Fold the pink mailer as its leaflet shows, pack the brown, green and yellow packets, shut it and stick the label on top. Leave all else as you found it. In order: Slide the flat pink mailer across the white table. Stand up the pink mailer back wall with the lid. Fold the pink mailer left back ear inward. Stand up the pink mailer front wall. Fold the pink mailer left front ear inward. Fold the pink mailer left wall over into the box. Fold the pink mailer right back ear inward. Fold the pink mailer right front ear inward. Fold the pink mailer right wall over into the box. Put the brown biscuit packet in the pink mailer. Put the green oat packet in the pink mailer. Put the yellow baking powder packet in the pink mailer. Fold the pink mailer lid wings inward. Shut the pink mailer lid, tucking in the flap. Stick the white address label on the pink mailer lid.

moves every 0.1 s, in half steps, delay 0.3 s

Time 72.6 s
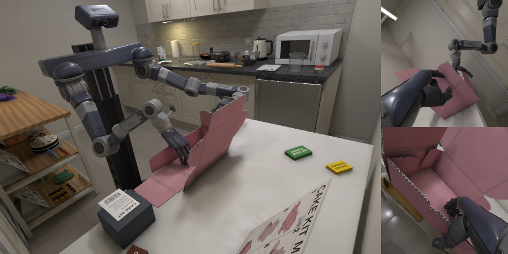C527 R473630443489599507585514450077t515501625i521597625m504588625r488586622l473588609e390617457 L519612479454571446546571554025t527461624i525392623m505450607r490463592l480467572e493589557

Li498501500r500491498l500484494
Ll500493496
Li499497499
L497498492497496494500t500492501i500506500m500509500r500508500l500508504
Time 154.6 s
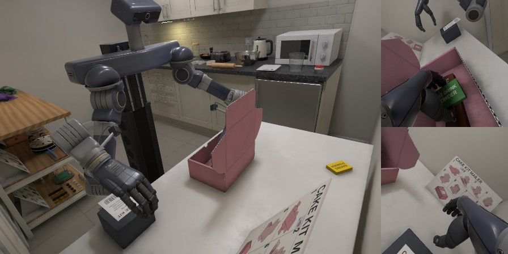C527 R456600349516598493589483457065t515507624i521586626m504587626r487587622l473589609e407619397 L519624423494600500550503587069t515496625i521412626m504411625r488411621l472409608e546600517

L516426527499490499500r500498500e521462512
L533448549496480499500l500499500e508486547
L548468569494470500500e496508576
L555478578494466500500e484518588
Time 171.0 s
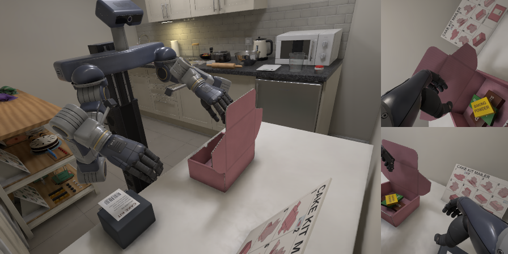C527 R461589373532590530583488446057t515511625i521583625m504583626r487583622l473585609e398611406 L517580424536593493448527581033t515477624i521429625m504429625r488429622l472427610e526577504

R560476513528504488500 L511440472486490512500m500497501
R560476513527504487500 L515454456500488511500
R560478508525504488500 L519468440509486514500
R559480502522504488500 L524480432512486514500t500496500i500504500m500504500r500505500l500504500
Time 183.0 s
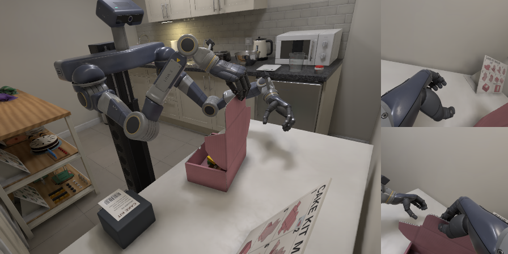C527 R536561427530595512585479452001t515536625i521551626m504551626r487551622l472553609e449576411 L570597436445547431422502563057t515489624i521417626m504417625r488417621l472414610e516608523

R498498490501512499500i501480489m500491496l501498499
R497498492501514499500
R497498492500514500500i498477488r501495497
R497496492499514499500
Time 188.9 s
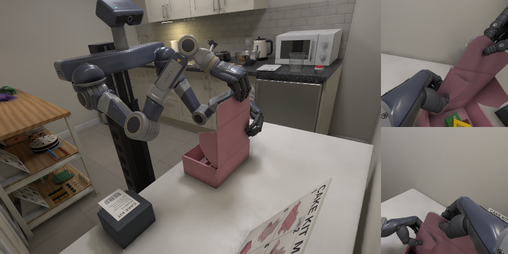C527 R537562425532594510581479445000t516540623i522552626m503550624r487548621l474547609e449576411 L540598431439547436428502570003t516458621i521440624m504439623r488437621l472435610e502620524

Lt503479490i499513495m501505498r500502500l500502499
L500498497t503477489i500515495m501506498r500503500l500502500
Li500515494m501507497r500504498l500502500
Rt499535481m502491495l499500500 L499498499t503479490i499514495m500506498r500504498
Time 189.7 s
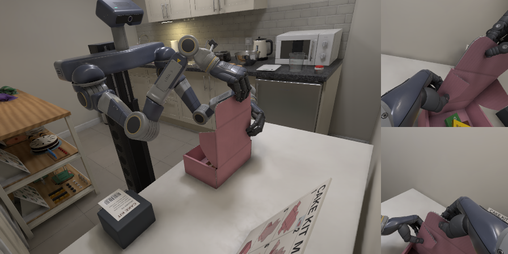C527 R537562425532594510580478445000t516540623i521552626m503550624r488547621l473547608e449576411 L541598431439547436428502570002t515458622i521441624m504441624r487441621l473440609e503619523

R488510519478514476500e484532499 Lt501491497i500506498
R486510520480514475500t498535481r501496498l502499500e483530497 Lt501492497i500505498m500501499
R486512520480512475500 Lt501493497i499504498
R486514520477506475500
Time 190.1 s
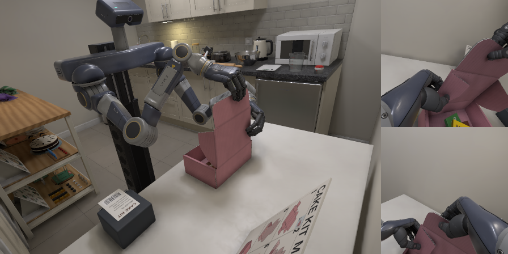C527 R535562426546589494571459443000t516540624i521552626m503550625r487548622l472548609e447581411 L541598431439547436428502570003t515459622i521441625m504440624r487440622l473440609e503619523

R485516519476502474500l502497499 Lt502491497
R485518516476500474500 Lt503487495i500505498m500503499l500501499
R486520514476500474500 Lt503484494i500506498r501503499
R486522514476500474500e459544496 Li500507498
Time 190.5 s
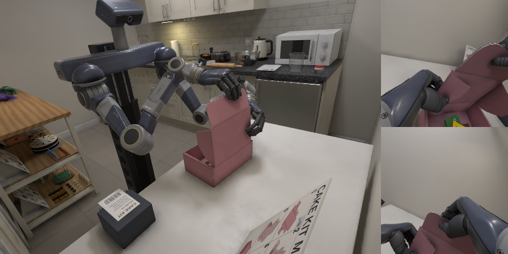C527 R532563430563573475556435449000t516540624i521552626m503550625r487549622l472549609e441590410 L541598431439547436428502570004t514460622i520442624m504440624r487440622l473440610e503619523

R487524513477500472500e456542496 Lm500504498
R487526510477500472500e455542501 Lt503486494l500500501
R487526510477500472500t498534481i497474486l503496498e456540502 Lt503488495r500503499
R489526509477500472500 Lt502489496i500506498
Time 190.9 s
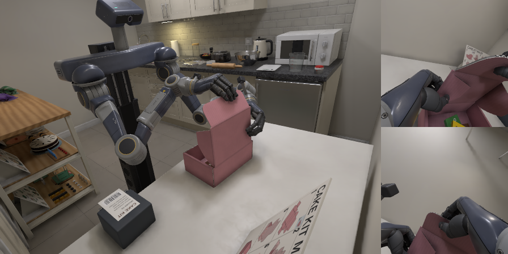C527 R529565432575556464543418461000t516540624i521552626m503550625r487549622l473549609e435597410 L541598431439547436429502570003t515458622i521442624m504440624r488439622l473440609e503619523

R490526507477500472500 Lt502490497m500503499l500502499
R490528504477500472500
R490532504477500472500 Lt502491497
R490538504480500475500 Lt502492497i499505498l501500500
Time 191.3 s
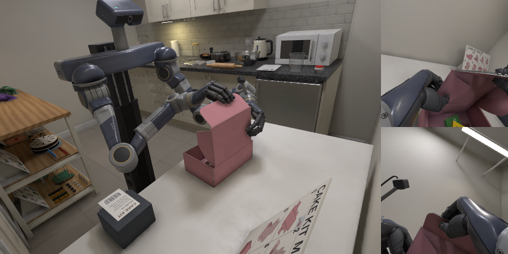C527 R527568435584532456525405479000t515540624i521552626m503550625r487549622l473550609e426605410 L541598431439547436428502570003t515458622i521441624m504440624r488439622l472440610e503619523

R492546503486498480500 Lt502493497
R499562499493498487500e490506502 Lt501494498i500504499l501499500
R504570493 Lr500502499
R504548493t500537480i498478488l502497499 Lt501493497i500506498l500499500
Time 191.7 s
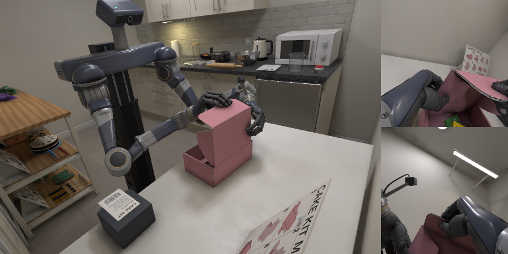C527 R526574436588508453507400496000t515539624i521551625m503550625r487550622l473550609e420609411 L541598431439547436428502570003t515458623i521441624m504440624r488440622l473441609e503619523

hold
Rt508540477i498479489l500499499
hold
Lt502492497m501504498
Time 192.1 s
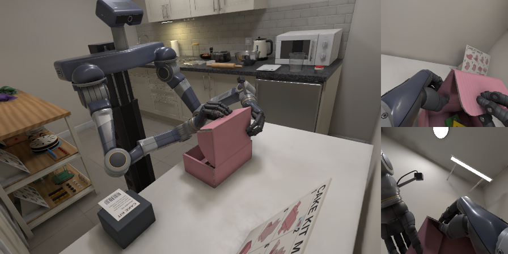C527 R526582436588500452501400501000t513537624i521549625m503553625r487553623l473549609e418610411 L541598431439547436428502570003t515458622i521441625m504440624r488439622l473440609e503619523

Lt502491497i500507498
Lt501495499i500504499m500503499r500501500
R501514496t505531485i498484492m502490496r501493497l501499500 Lt501493498i499505498m500504499
R499490499511498508500t502511497i500494498m501497499r500498499 Lt501495499m500503499
R496464504514498511500t500499500i499501500m499501500r500501500l500501500 Li500504499r500502499
R496460504520498517500t499498500i498502500m499503500r500503500l500501499
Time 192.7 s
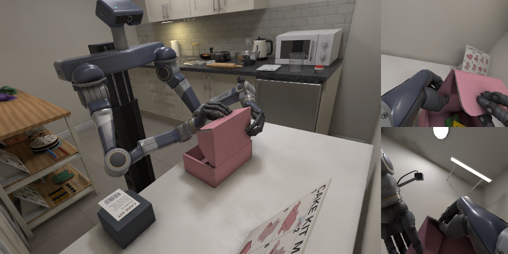C527 R526582436588500452501400501000t514537624i522550625m503553625r487553623l472550609e418610411 L541598431439547436428502570003t515459623i521441625m504440624r487439622l473440609e503619523

R499466501523498522500t499497499i499504500m499505500r500505500l501500499 Lt501494498
R499472499524498524500t499496499i500504499m500505500r500505500l500501499 Li500505499m500503499r500501500
R500474497524500524500t500496500i500508500m500504500r500507500l499510501e524488501 Lt501498499i499503499m500502499r501500500
R503478497523500525500t501494500i500511500m500508500r501509499l499518500
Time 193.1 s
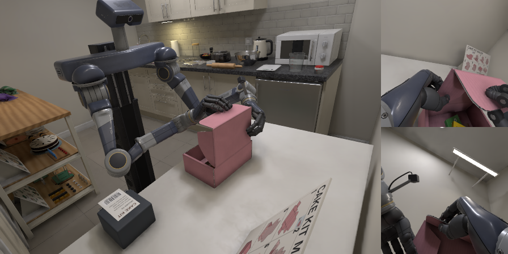C527 R526576436587514453511401491003t514536624i521552626m503554625r487555623l473551609e419611412 L541598430439547436428502570003t515459623i521441625m504440624r487440622l473440609e503619523

R503482497523500525500m501507500 Lt500499500i500502499m500502500r500501500l500499500
R501482496523500522500t501498500 Lt501499500m500501500
R501484496522500521500i500501500r500501500l500501500 Lt501497499
R499490499513500515500l500499501 Lt501497499r500502499
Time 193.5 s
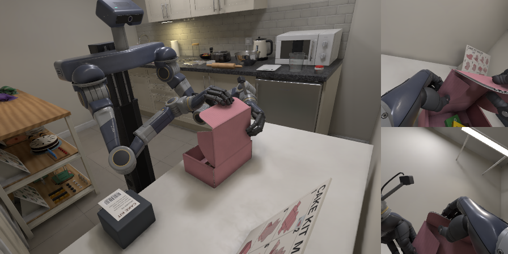C527 R527572435582538458529408473017t514530624i521562625m503562625r487564622l472564609e424609413 L541598430439547436428502570004t515460623i520441625m504441624r488440622l473440609e503619523

Lt501498499l500499500
hold
hold
R496500501500494500500 L496500507500494500500t500497499m500502499r500501500
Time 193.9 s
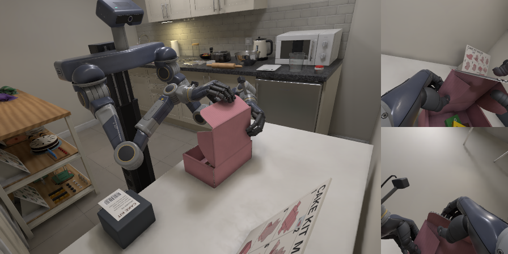C527 R527570435576554464541417462021t515529624i521565625m504565625r488566622l472568609e430605413 L541598430439547436428502570004t515460623i521441625m504440625r488440622l473439609e503619523

R494500503500488500500 L495500511500488500500t500495499i499502499
R493498504499488499500 L495500514501486499500i499503499
R493498504501488499500 L495500514500486500500
R493500504501486499500 L495500514500486500500i500502500
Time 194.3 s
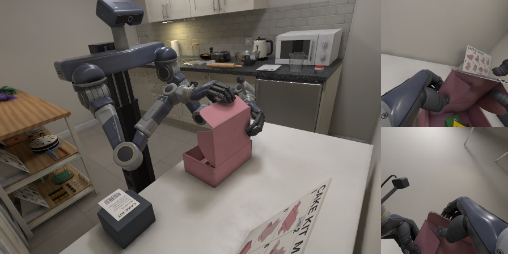C527 R527570435577554466543417464021t515529624i521565625m504565625r488566622l472568609e430605413 L541598431441547434426502568004t516460623i521441625m504441624r488440622l473438609e502620524

R494500503500486500500e477498483 L496500513500488500500t500496499
Lt500497499
R496498501 L497500503500498500500t500498499i500501499m500501499
R497498503 Ll500499500
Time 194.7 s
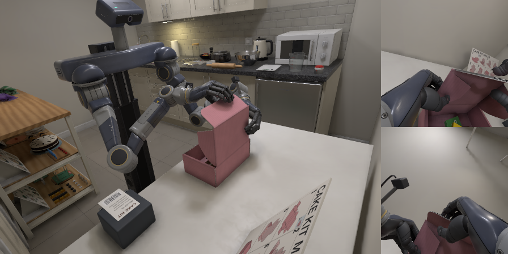C527 R526570436580554474545417468021t515529624i521565625m504565625r488566622l472568609e425606411 L540598434448547428420502559004t515460623i520441625m504441625r487440622l473438609e498623526

Lm500501500
Lt500495499i500502500m500502500
Lt501490497i500505499m500503499
hold
R499500501 Lt500492497
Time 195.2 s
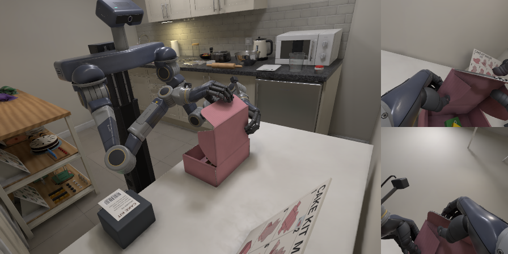C527 R525570436581554476546417469021t515529624i521565625m504565625r488566622l472568609e424605409 L540598434449547427419502558004t515460623i521441625m504440625r487440622l473437609e496624526

Lt500495498i500503499
Lt500497499i500502499
R499498501 Lm500502499
Lt500498500i500501500
R494494506501502501500t500495500i500505500m500505500r500505500l500505500 L499500499500508500500t500499500m500501500r500501500
R489488514504506504500 L497500494499522496500t500499500i500501500m500501500r500499500e528484500
R485482519506510506500 L494500494497524497500t500501500i500499500m500498500r500498500l500498500
R485480519507512507500r500501500 L494498500499512499500t500502500i500497500m500497500r500496500l500497500
R485480519506510508500t500492500i500508500m500508500r500508500l500508500 L492498503t500500499i500500499m500499500r500499500l500499500
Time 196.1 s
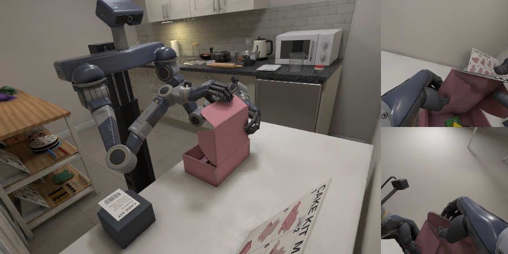C527 R525569437580555475547418468026t515527624i521567625m504568625r487568622l473570610e424605409 L540598434446547430422503562005t515461624i521441625m504441625r487440622l473437609e497623526

R486480514506510508500t500492500i500508500 L490498504t500500499i500500499m500499500r500499500l500499500
R487480510506510508500 L492498506t500509500i500493500m500493500r500493500l500493500
R487482510507510507500 L494498506t500516500i500488500m500488500r500491500l500491500
R492482503509508508500 L497498509m500491500r500494499l500494500
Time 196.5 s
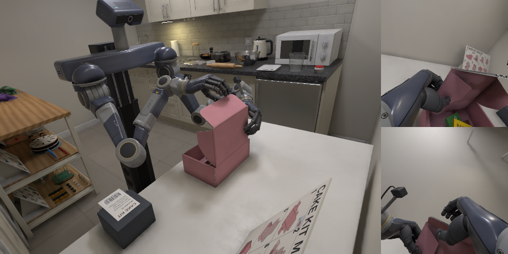C527 R522565441575561472548422460038t515521624i521574625m504574625r487575622l473577610e433601412 L539599434441547434427504568010t515463624i521438625m504438625r487437622l473435609e500621526

R497482492509504511500 L497500511t501515499i500493500m500494500r500494499l500494500
R501480484509500511500 L497500511t501513499i500496500m500495500r500494500l500494500
R501480482509500511500 L500498511t501511500i500497500r500494500l500494500
R501482482509500511500 L504498515t500504501i500495500m500494500r500493500l500494500
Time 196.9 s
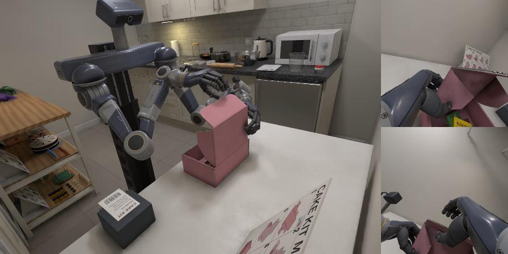C527 R520562442568567472551428452046t515517624i521577625m504578625r487578622l473580609e441597416 L538598436441547434427504568036t515478624i521427625m504427625r487429622l473427609e500622527

R504482482509500511500 L506498520t500499501l500495500
R503480480509502511500e511472491 L516498527t499500501i500494500m500495500r500494500l500496500
R503480480510502510500 L532496536l500496500
R505484480510500510500t500492500i500508500m500508500r500508500l500505500 L550504537503506500500t500507500i500492500m500492500r500492500l500492500
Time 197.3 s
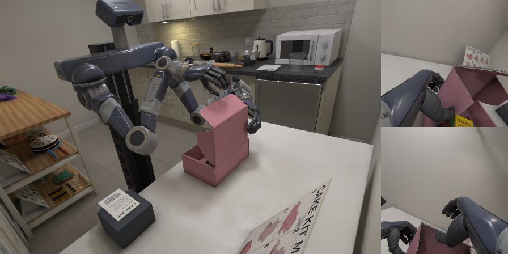C527 R521558438562575477557437448046t515516624i521577625m504578625r487578622l473580609e445592415 L539599439441547434427504568053t515489624i521422625m504421625r487421622l472419609e499622528

R511490483511500511500l501505500 L565526527508514500500t500514500i500485500m500485500r500485500l500486497
R517494483513500513500 L553548520508522500500t500521499i500479499m500479500r500481500l500483493
R518494481512500514500l500503500 L517564517506530500500t500517499i500484499m500483500
R517496480512500514500l499503500 L487568510503532500500r500492500l500493496
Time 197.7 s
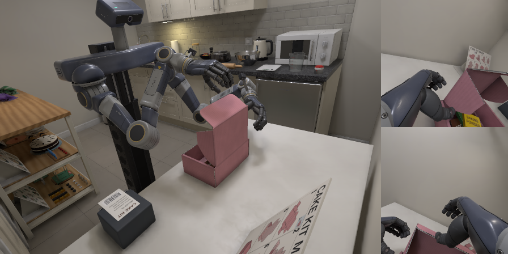C527 R522555434555582482562446443054t515513624i521582625m504582625r487583622l473583610e447586415 L548600446439548437429503571063t515492624i521414625m504414625r487413622l472411609e503620530

R517500480513500513500 L472566500500530500500i500498500r500495500l500498499
R518506478511500511500 L463558481500524500500l500499500
R522514474511500511500 L457548455501516499500t500501500
R518514478509500508500 L465532455501508499500
